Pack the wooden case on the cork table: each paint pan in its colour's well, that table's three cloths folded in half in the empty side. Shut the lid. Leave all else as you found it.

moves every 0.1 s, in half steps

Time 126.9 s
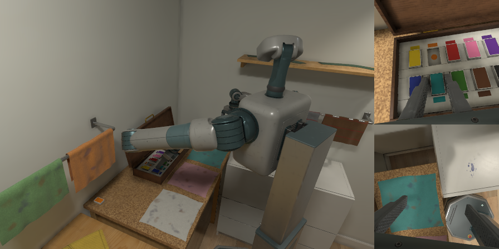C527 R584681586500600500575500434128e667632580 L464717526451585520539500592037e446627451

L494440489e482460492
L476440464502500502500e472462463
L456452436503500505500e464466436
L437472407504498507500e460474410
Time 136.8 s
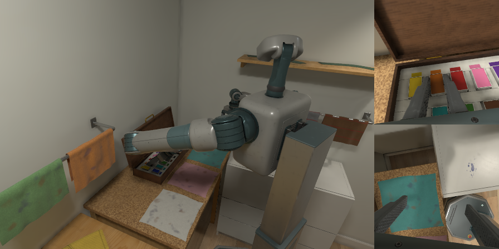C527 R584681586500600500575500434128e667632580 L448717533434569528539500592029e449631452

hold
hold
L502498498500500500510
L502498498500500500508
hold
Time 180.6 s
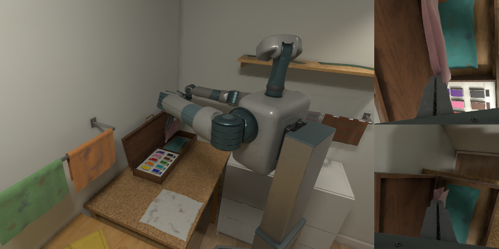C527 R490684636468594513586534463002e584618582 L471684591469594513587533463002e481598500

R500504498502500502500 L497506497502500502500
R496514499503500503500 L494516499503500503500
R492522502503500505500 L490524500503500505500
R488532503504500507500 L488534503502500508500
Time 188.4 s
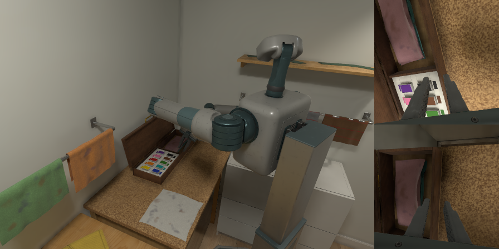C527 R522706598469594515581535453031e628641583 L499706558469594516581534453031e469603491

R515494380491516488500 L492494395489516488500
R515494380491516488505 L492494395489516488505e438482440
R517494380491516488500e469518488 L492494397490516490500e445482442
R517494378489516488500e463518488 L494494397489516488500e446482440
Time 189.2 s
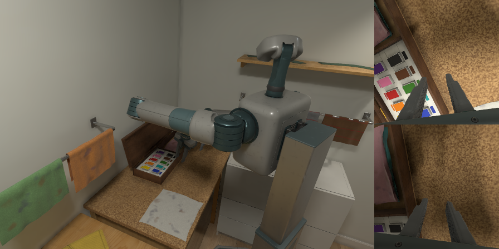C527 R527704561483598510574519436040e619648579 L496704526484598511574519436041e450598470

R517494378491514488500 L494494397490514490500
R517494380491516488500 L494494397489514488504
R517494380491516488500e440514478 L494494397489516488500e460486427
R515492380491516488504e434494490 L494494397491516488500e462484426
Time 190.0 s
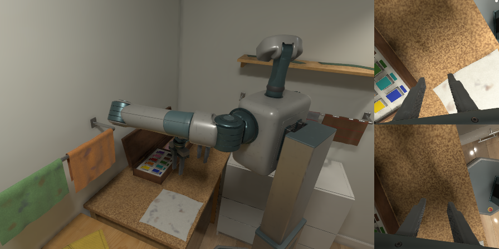C527 R532703524496600503564505423047e600649574 L494703494497600503564504423049e438594447

R512496432e451474498 L500496441494508493500
R508496451495506495500e465478499 L499496459495506495500
R506498472e480486502 L501498477
hold
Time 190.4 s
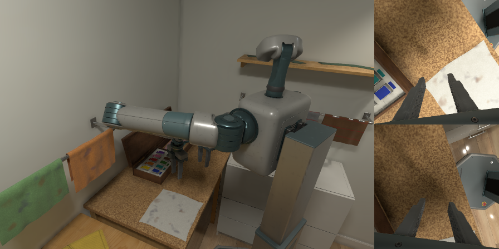C527 R533702514500600500560501420050e593645573 L493703486501600500560500420049e436593441

hold
hold
hold
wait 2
R502500502 L504500501
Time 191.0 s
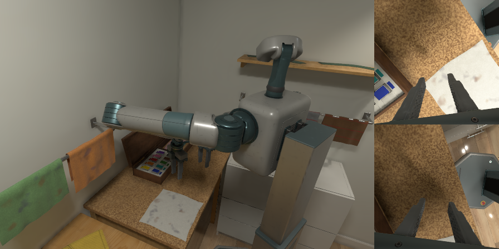C527 R533702514500600500560500420050e592645574 L493703486501600500560499420049e436593440

R505500503
hold
L502498502
hold
hold
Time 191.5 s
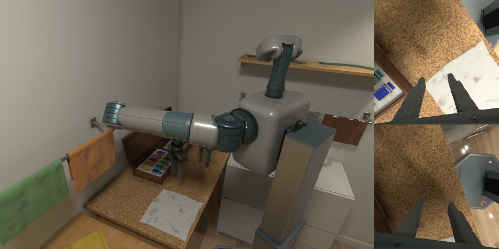C527 R533703514500600500560500420050e593645574 L494703486501600500560499420049e436593441

hold
B500500503
B500500512
B500500527
B500500543
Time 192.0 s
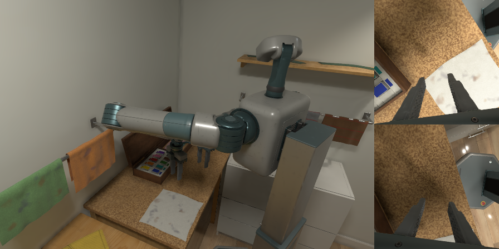C527 R531703512500600500563500422050e588645574 L492703483501600500563499422049e436593435

R499498496 B500500556
B500500565
B500500572
B500500576
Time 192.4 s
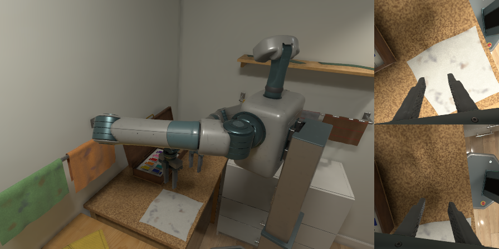C527 R516703497500600500578500437050e556645568 L484703461501600500578499437049e440593398

B500500576
B500500573
B500500566
B500500555
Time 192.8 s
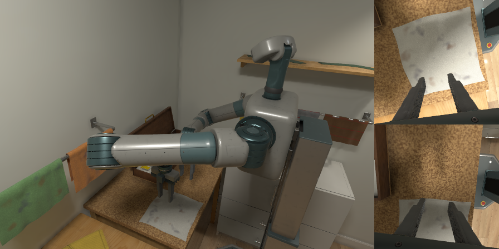C527 R506703482500600500588500452050e536645561 L482703440501600500588499452049e448593375

B500500542
B500500528
hold
hold
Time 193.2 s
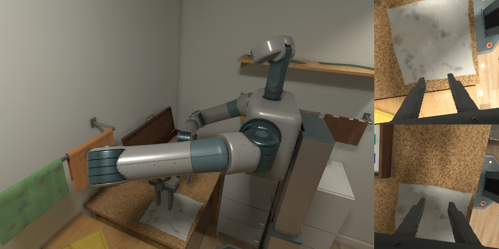C527 R503703474500600500592500460050e525645555 L482703430501600500592499460049e454593362

hold
R502504502 L502504502 B500500501
R502514498 L502514498
R501530496 L503530495
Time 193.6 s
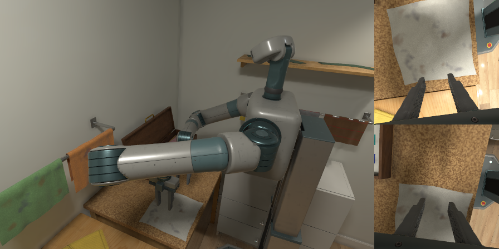C527 R503703474500600500592500460050e526646555 L482703430501600500592499460049e454594362

R501546496 L501544496e505552495
R501562496 L502560498e508572490
R500574498500498500500 L501572496500498502500
R499574496 L503574495
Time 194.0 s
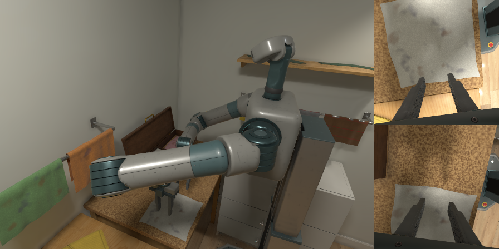C527 R502712473500600500592500460050e528649554 L482712430501600500592499460049e455603361

R500568498 L503568495
R502550498 L502552498
R502534500 L502536498
R502518500 L502518500
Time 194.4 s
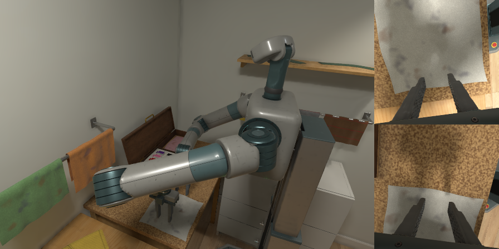C527 R502721473500600500592500461050e531653553 L482722429500600500592500461049e456610361

R502508500
hold
hold
hold
R502502500 L502500500
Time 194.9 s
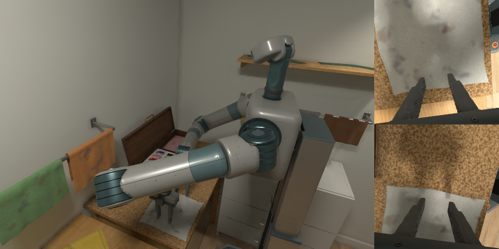C527 R502723473500600500592500461050e531654553 L482723429500600500592500461049e456611361

R500506498 L502504498
R500512498 L501512496
R497518497 L503520495
R497524497 L503526493
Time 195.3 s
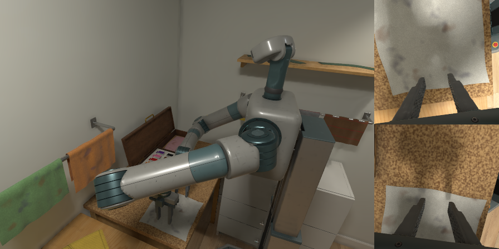C527 R502724472500600500592500461050e531655552 L482724428500600500592500461049e456612361

R497528497 L503528493
R498528498 L501528496
R498526500 L502524498
R500520500 L502520500
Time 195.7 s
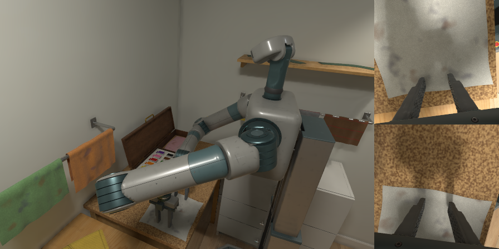C527 R501729472500600500592500461050e532657551 L482729428500600500592500461049e457616361

R502516500 L502516500
R502512500 L502512500
hold
R502504500 L502504502
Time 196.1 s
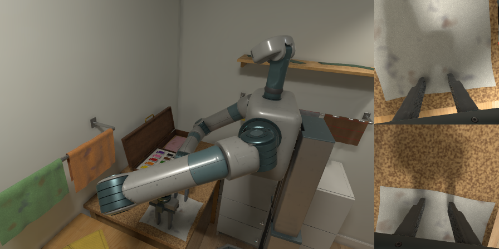C527 R501731472500600500592500461050e532657550 L482731428500600500592500461049e457617361

hold
hold
R502502502500500500490 L502502502500500500493
R502502502500500500490
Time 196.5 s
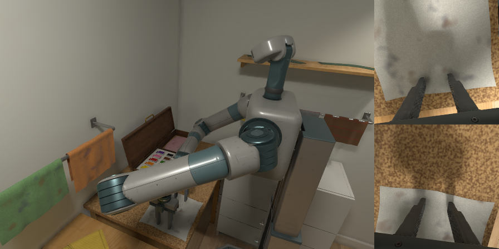C527 R501731472500600500592500461041e532657550 L482731428500600500592500461049e457617362

R502502502 L502502502500500500493
hold
R502502502500500500494 L502502500500500500492
hold
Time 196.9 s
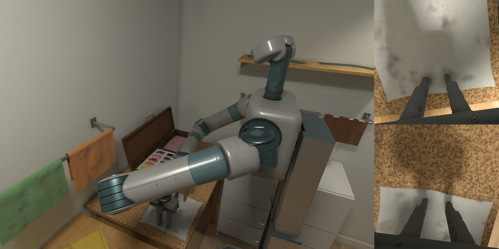C527 R501731472500600500592500461036e532657550 L482731428500600500592500461036e457617362

hold
hold
R502502502500500502492 L502502500500500500492
hold
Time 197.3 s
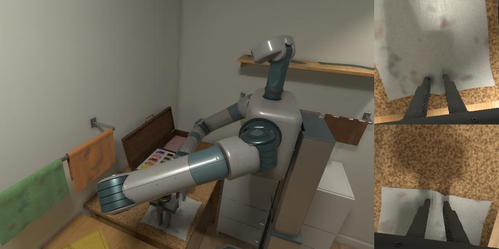C527 R501731472500600500592500461028e532657550 L482731428500600500592500461028e457617362

R502502502500500500493 L502502500500500500493
R502502502500500500500
R502502502500500500492 L502502500500500500492
hold
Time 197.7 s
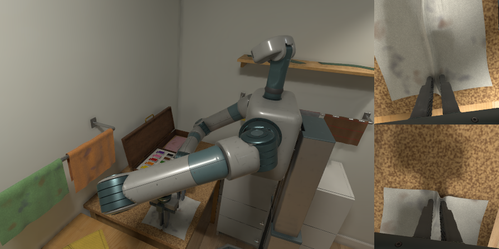C527 R501731472500600500592500461014e532657550 L482731428500600500592500461015e457617362

R502502502500500500493 L502502500500500500493
R502502502500500500493 L502502500500500500493
R502502502500500500495 L502502500500500500495
hold
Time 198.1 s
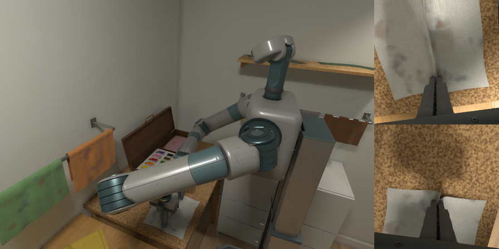C527 R501731472500600500592500461002e532657550 L482731428500600500592500461002e457617362

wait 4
R502498502 L502496500
R502492502 L502490500
R502480502 L502480500
R502466502 L502466500
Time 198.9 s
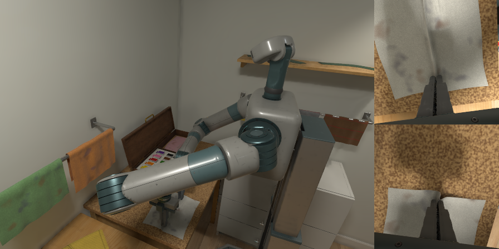C527 R501730472500600500592500461002e532657550 L482730428500600500592500461002e457616361

R502450502 L504450499e493464495
R502438500 L504438499e491454496
R502426502 L504426499
R502418502 L502420500
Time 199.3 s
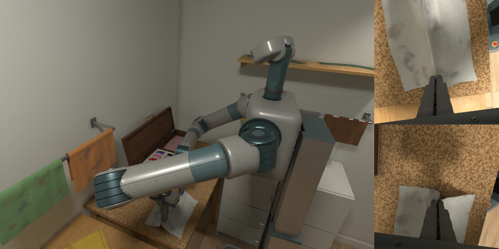C527 R501720472500600500592500461002e530654552 L482720428500600500592500461002e456610360

R502414502 L502414502
R502412500 L502412500
R502416500 L504416499
R502422502 L504422499
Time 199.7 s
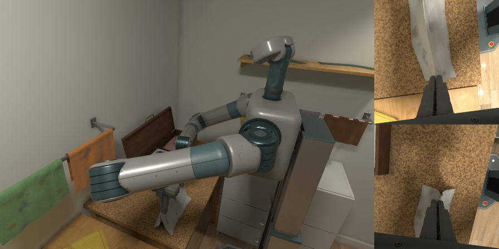C527 R501707472500600500592500461002e526649552 L482707427500600500592500461002e455601358

R504434501e474460504 L502434502
R502446502e473454506 L502446502
R502460502e473450508 L502462500
R502474502e479458507 L502474500
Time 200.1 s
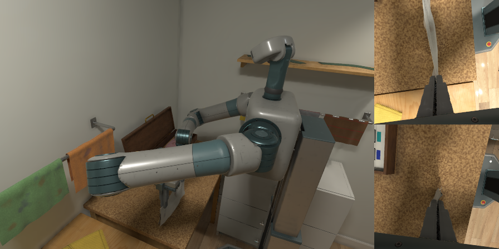C527 R501699472500600500592500461002e522642553 L482699428500600500592500461002e455595356

R502484500e487472505 L502484500
Re493484504
hold
hold
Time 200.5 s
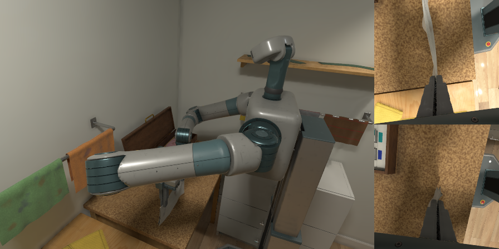C527 R501697472500600500592500461002e520638554 L482697428500600500592500461002e455594356

hold
hold
B500500499
B500500492
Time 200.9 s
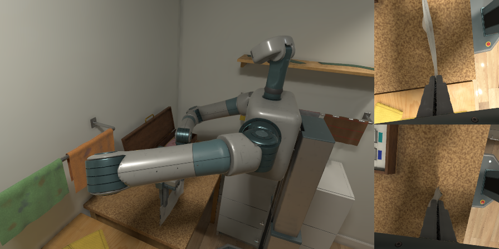C527 R501697472500600500592500461002e520638554 L482697428500600500592500460002e455594356

B500500479
B501500463
B501500449
B501500437
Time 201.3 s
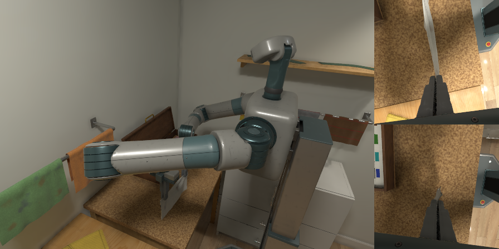C527 R505697482500600500587500450002e531638560 L481697441500600500587500450002e448594370

B501500429
B502500425
B502500425
R504498499 B501500427
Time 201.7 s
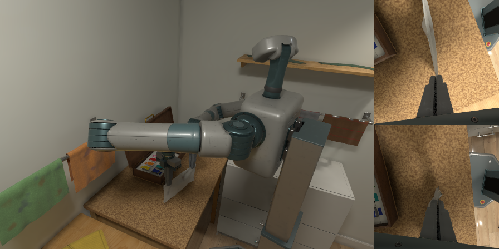C527 R517697501500600500574500433002e558638571 L484697465500600500574500433002e437594402

B501500433
L504498499 B501500443
B501500456
B500500471
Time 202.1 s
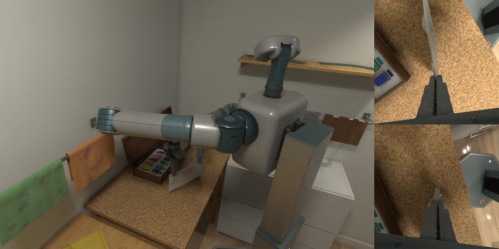C527 R527697512500600500563500423002e581638576 L490697482500600500563500423002e433594429

B500500486
hold
hold
hold
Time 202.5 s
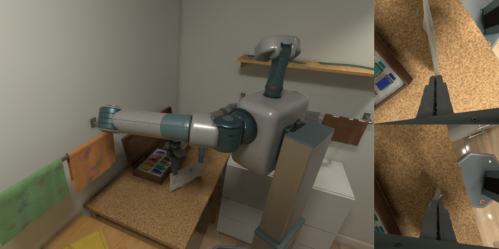C527 R528697513500600500562500422002e584638576 L490697483500600500562500422002e433594433

hold
hold
hold
hold
R501496504 L502496502
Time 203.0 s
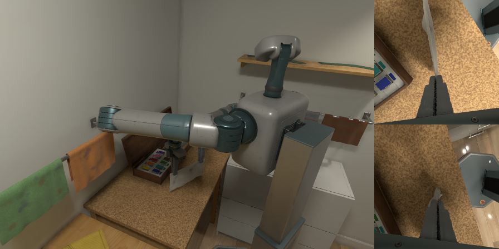C527 R528697513500600500562500422002e584638576 L491697483500600500562500422002e433594433

R500492510500498500500 L502492508
R498486521 L502486518500498502500
R497482533502496502500 L502480526502496502500
R496474546502494502500 L502474538502492502500
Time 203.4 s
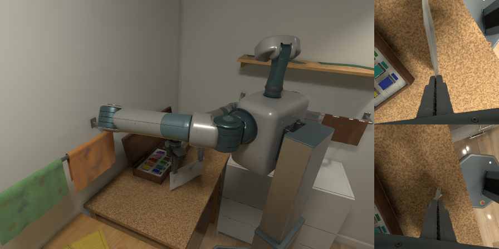C527 R528696516500600500563500422002e585637577 L490696485500600500563501422002e434593434

R492468559503492503500 L502468547502492502500
R491460572503490503500 L502460557503490503500
R489456582503488503500 L502454567503488503500
R486452589505488503500 L501452573503488505500
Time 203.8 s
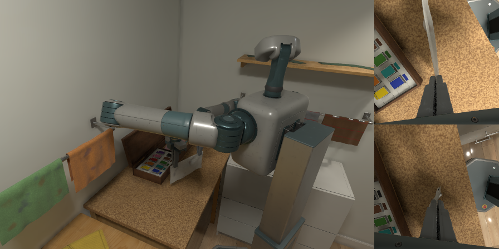C527 R526691526498600501567502426002e589630582 L490691494498600502567502426002e435589440

R487454593505488503500 L500452576505488505500
R481458594505488505500 L496460579505488505500
R480466596506488507500 L493466581505488505500
R474476600506488507500 L490478586506488507500e522484555
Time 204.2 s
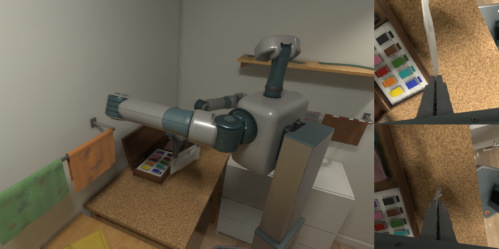C527 R523684541496600503572505431002e595623587 L490684506496600504572506430002e438585447

R470486600508488509500 L486486589506488507500e528488562
R469492603508488509500 L484492589506488509500
R467494601508488509500 L482494590506488509500
R468498599506490509500 L482496590508488509500
